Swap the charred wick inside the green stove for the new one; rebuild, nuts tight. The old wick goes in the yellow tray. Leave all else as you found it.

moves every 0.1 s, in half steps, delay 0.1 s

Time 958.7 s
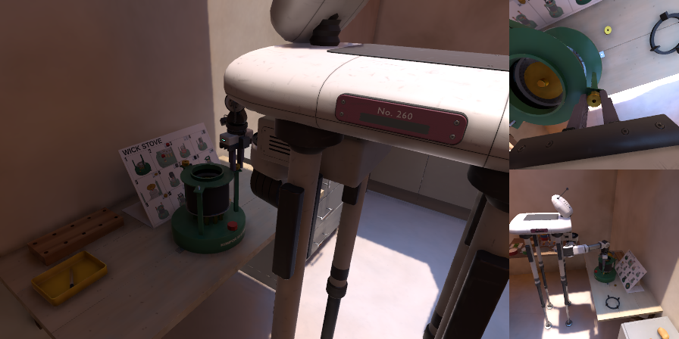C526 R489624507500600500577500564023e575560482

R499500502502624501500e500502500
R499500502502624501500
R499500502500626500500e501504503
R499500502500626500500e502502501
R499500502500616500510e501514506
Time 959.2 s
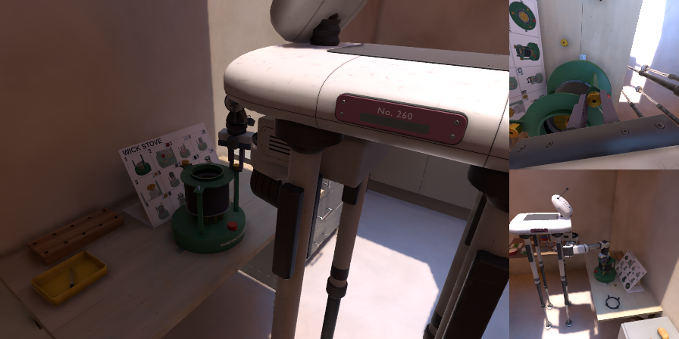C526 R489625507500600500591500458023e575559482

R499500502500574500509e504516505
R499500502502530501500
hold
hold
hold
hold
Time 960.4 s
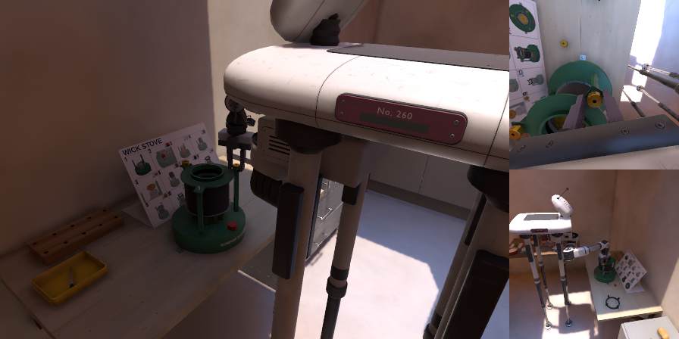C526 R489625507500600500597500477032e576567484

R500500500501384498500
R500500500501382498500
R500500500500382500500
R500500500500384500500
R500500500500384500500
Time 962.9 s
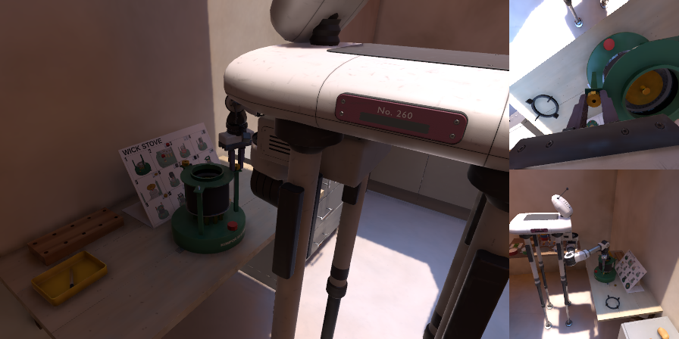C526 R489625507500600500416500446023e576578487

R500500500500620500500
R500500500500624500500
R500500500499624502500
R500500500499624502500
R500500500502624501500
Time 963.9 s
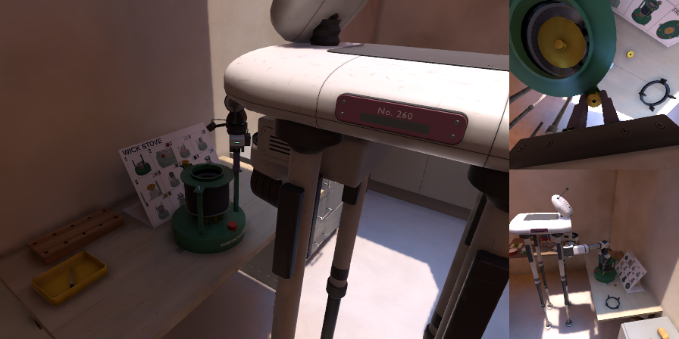C526 R489625507501600500506500600023e575560482

R499500502502624501500e503502499
R499500502502624501500e503502499
R499500502502624501500e502508501
R499500502502624501500e499494497
R499500502502624501500e502506501
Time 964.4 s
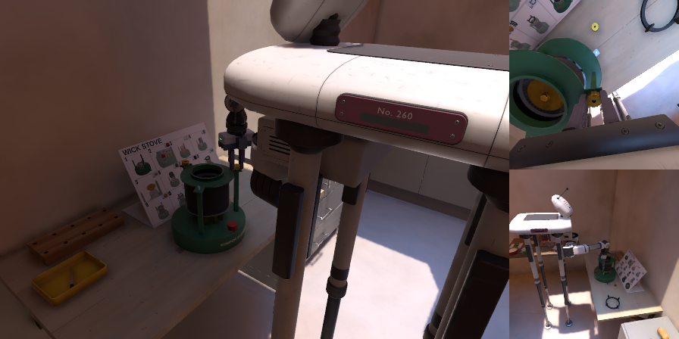C526 R489625507500600499592500539023e575560482

R499500502502626501500e501496498
R499500502503626499500e502504501
R499500502503624499500e500498500
R501500503502624501500e500498500
R501500503502616501510e500502500
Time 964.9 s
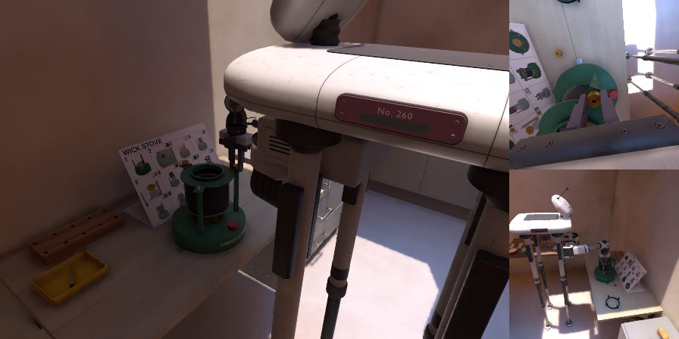C526 R489625507500600500575500434023e575561482

R501500503502576501509
hold
hold
R499500497500500500500
hold
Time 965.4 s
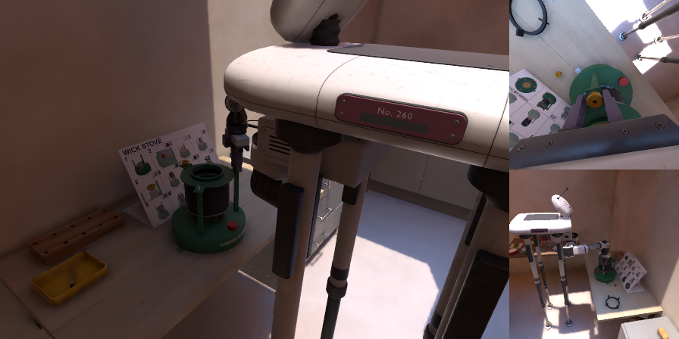C526 R489625507500600500538500408032e575560482

R500500500
hold
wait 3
R500500500500450500500
R500500500500400500500
R500500500500378500500e503546514
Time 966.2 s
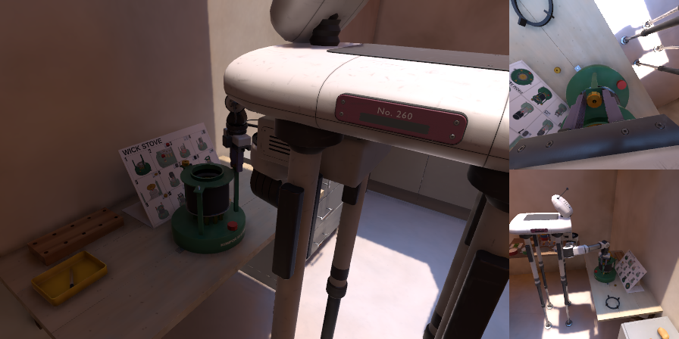C526 R489625507500600500559500419032e576561482

R500500500501376498500
R500500500501374498500
R500500500501376498500
R500500500500376500500
R500500500498376499500
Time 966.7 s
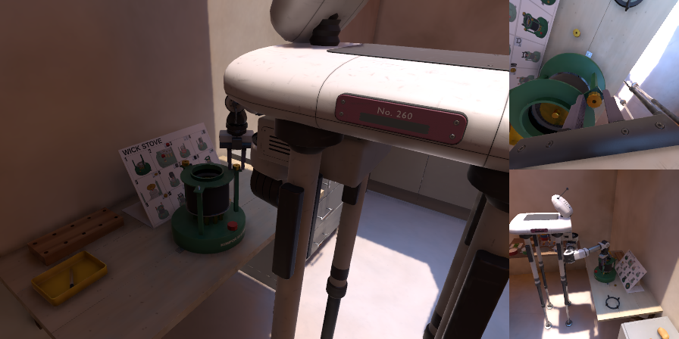C526 R489625507500600500598500517032e576572485

R500500500501376498500e495538511
R500500500501376498500
R500502500500376500500e499506502
R500500500500376500500e501492498
R500500500500376500500
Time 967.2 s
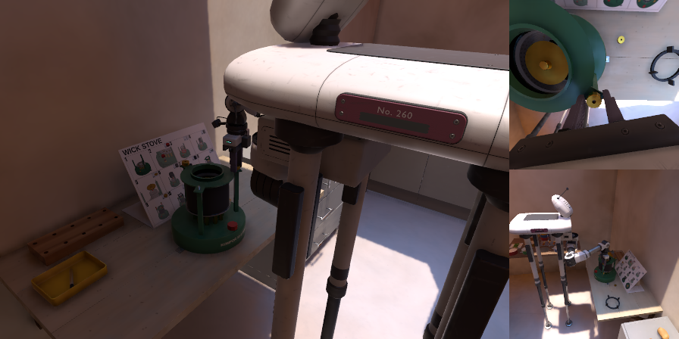C526 R489625507500600500527500596032e576579487

R500500500500374500500e500500500
R500500500501374498500e501490498
R502500501501376498500
R500500500498376499500e497516505
R500500500498376499500e501492498
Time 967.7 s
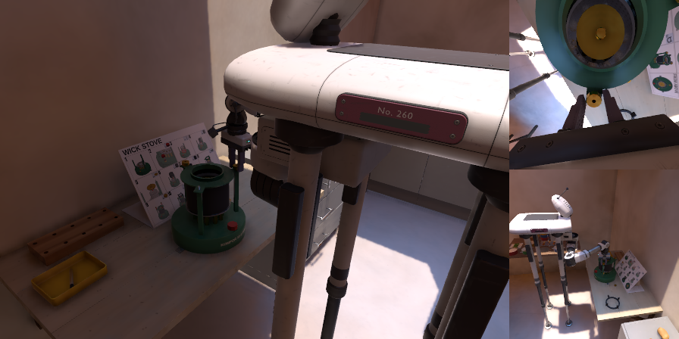C526 R489625507500600500425500566032e576579487

R500500500500376500500
R500500500500376500500e499508502
R500500500500374500500e500492500
R500500500501376498500
R501500498501376498500e502508501
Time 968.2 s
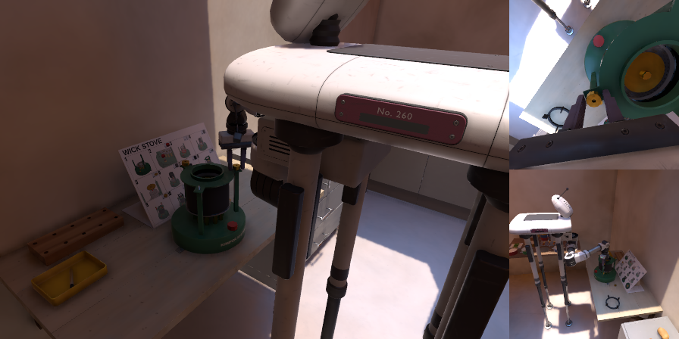C526 R489625508500600500408500460032e576579487

R500500500500384500468
R499500502500426500500
R500500500500470500500
hold
hold
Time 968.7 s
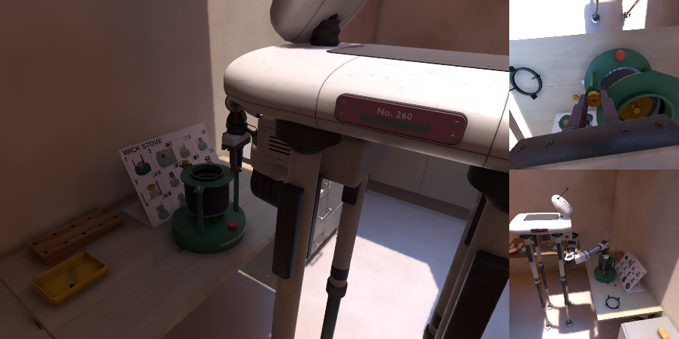C526 R489625507500600500453500412024e576582487

hold
R500500500500550500500
R500500500500600500500
R500500500500624500500
R500500500500624500500
R500500500500624500500
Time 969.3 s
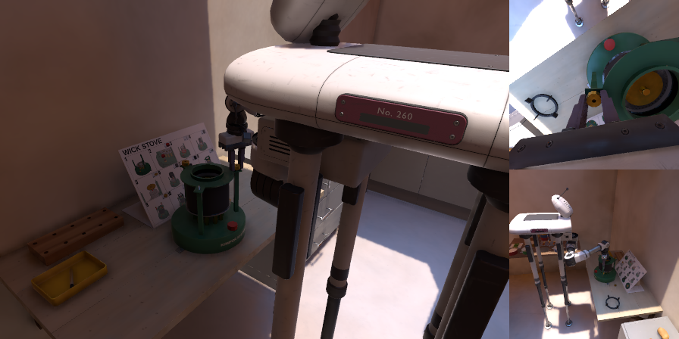C526 R489625507500600500413500451024e576578487

R500500500500624500500
R500500500499624502500
R500500500499624502500
R500500500502624501500
R500500500502624501500
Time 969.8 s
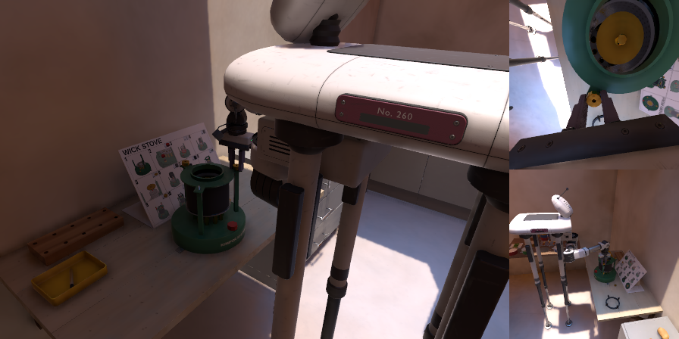C526 R489625507500600499418500557024e576569484

R498500499502626501500
R497500501502626501500
R499500502500624500500e498484496
R500500500500624500500
R500500500500624500500e502502501
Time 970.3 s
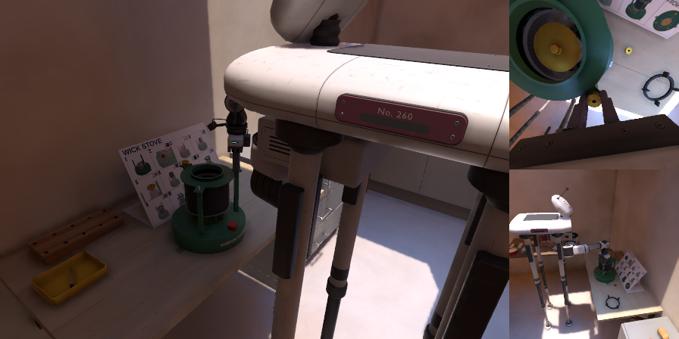C526 R489625507500600500516500599023e575560482

R500500500502624501500e502504501
R499500502502624501500e502504501
R499500502502620501500e500502500
R499500502502592501500
R499500502502560501500
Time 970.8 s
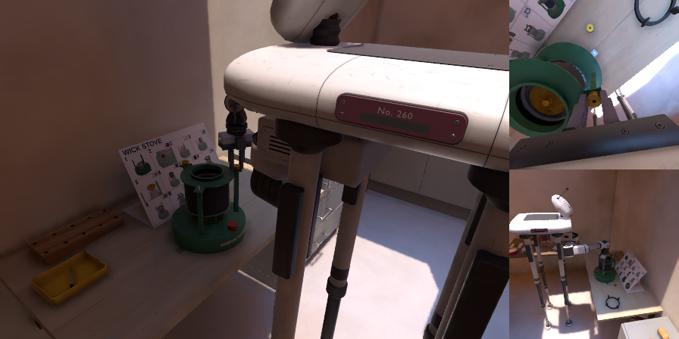C526 R489625507500600500596500529023e575560482

R500500500502544501500
R500500500500542500500e503508502
R500500500500540500500e506526509
R499500502500540500500
R499500502500540500500
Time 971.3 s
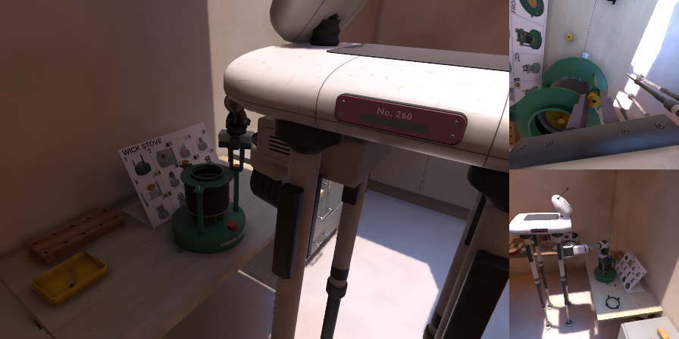C526 R489625507501600500599499484023e575561482

R499500502502542501500
R499500502502542501500
R500500500502540501500e502498497
R499500502502540501500e504520505
R499500502502540501500e506524506
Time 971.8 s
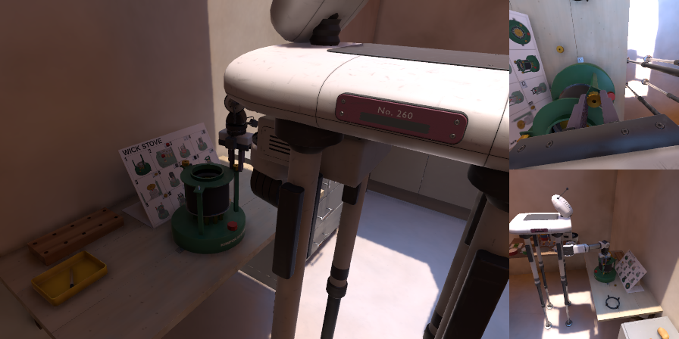C526 R489625507501600500586499449023e575558481

R499500502501532503500
R500500500500490500500e498496499
hold
hold
hold
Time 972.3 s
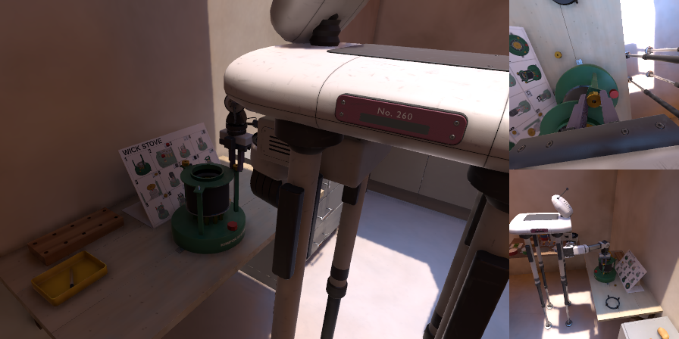C526 R489625507501600500580499440023e575561482

hold
R500498500500520500500
R500498500499538502500
R500498500499532502500
hold
hold
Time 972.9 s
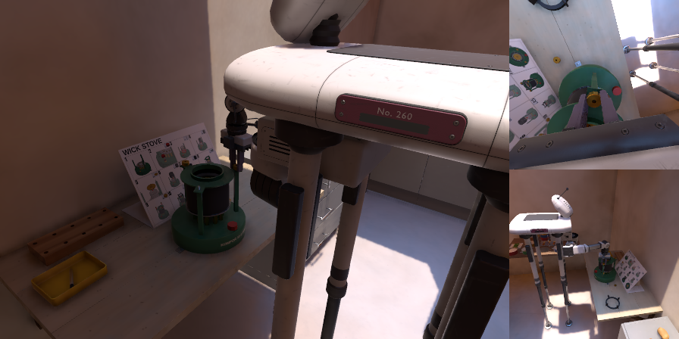C526 R489625507500600499570500428023e575559481

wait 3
R500496500
hold
hold
R500496500502516501500
R500496500502526501500e501506503
R500496500500522500500
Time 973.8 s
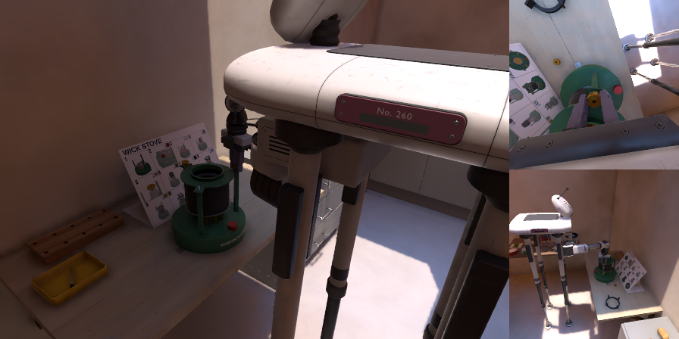C526 R489625507500600500565500424023e575559481

R500496500500512500500
hold
hold
R500496500500504500513
hold
hold
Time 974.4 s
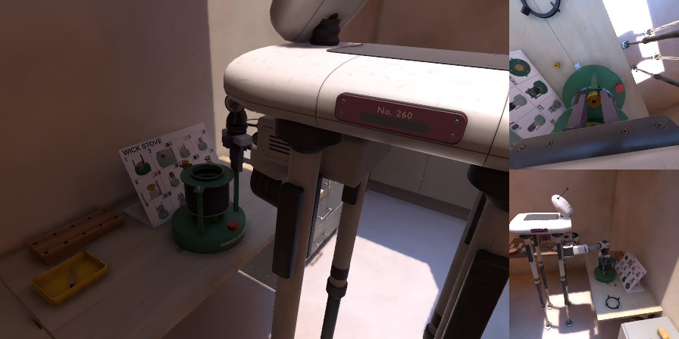C526 R489625507500600500560500420023e575560482

hold
R500498500
R500480500
R499460502500498500500
R496448514500484500500
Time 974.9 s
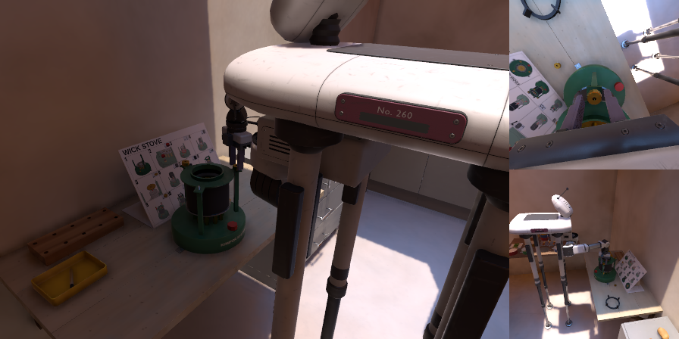C526 R489622507500600500559500419036e575559481

R491448532500464500500
R485468552500436500500
R481496566500414500500e470542543
R480522572501400498500e469558549
R481540571501394498500
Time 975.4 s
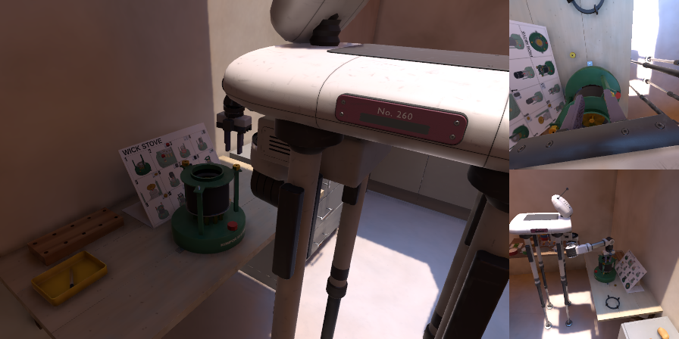C526 R486614519500600499591500459036e571561486

R482552565500392500500
R485562557502394501500
R486570551502394501500
R488574545503392499500
R491578537503392499500
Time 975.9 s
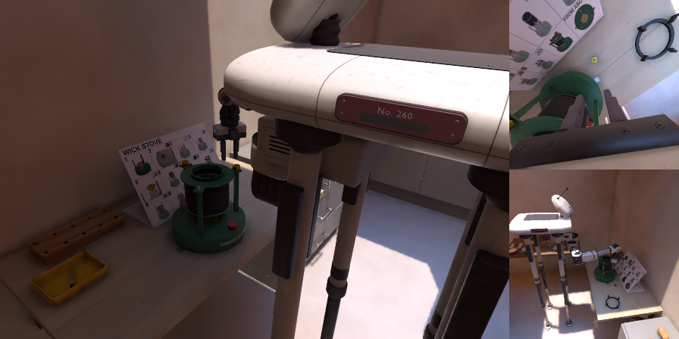C526 R481630534500600499586500552036e563576496

R492578531502392501500
R493580526500392500500
R493582522501392498500
R494584517503392499500
R497586512502394501500
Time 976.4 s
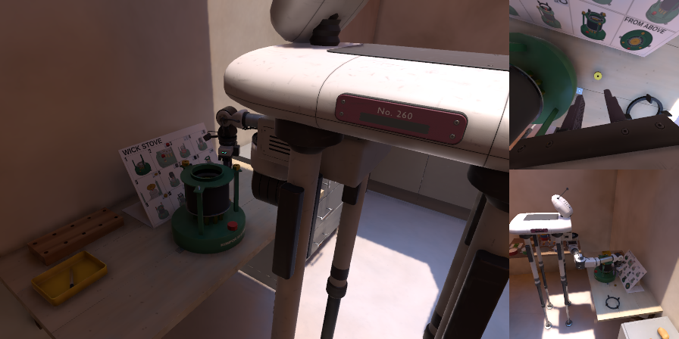C526 R479651542501600500505500600036e559588499

R499588509500406500500
R498586506500422500500
R498570503500452500500e493538500
R501548503
R502524501
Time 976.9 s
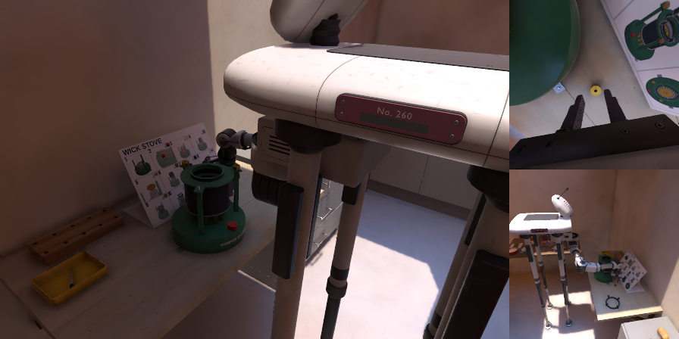C526 R479672543500600499443500582036e557598500

R500508500
hold
hold
hold
R502520504
R505538508
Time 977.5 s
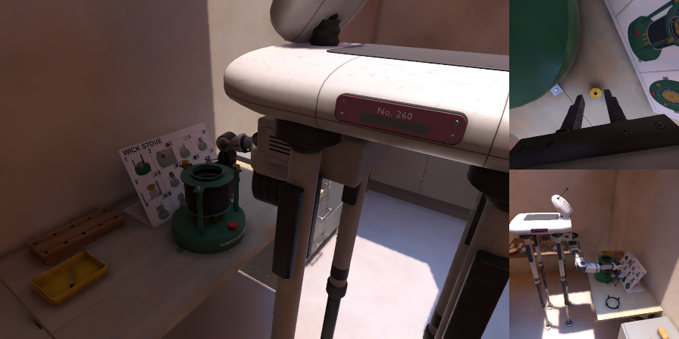C526 R479674543500600500443500582036e556600500

R503544507
R501534503
R500520500
hold
hold
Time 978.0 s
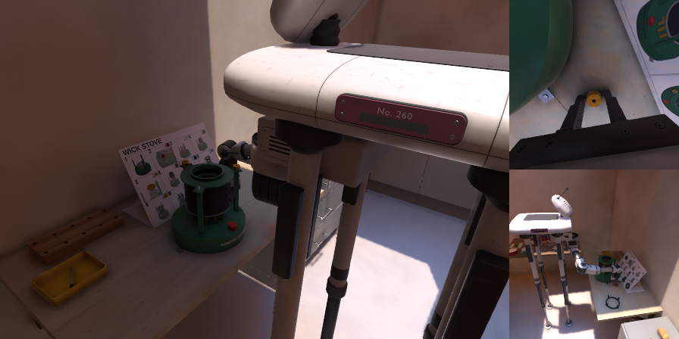C526 R479682544500600500443500582036e555604500

R500500500500500500464
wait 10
R498502499
hold
hold
R500480500
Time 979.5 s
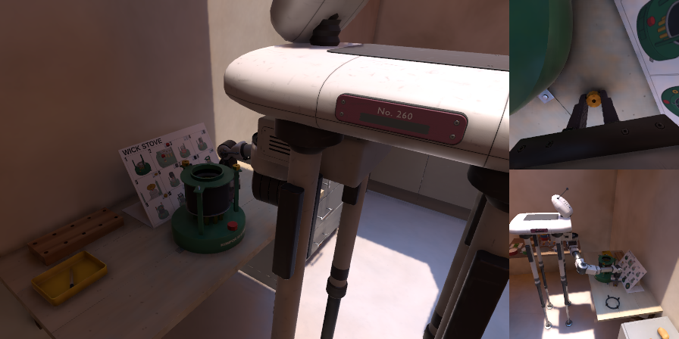C526 R479682544500600500443500582023e555604500

R500456500
R501422498
R499396494
R498376489e510442499
R496368483e511442498
